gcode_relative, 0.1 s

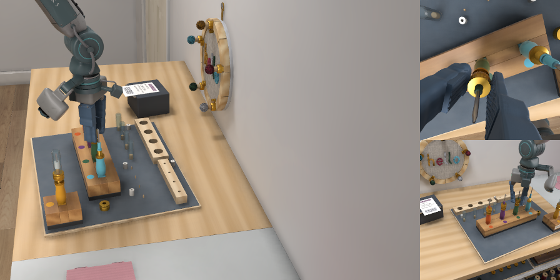R 471 195 134, 0 0 -100, -40 -92 0, 23. Base. Camera 625 -1000 822, 11 86 -51, 99 -10 4

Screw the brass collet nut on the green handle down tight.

G91 G1 X-1.9 Y2.2 Z-0.1 A0.2 B0.0 C-12.3 S0.5
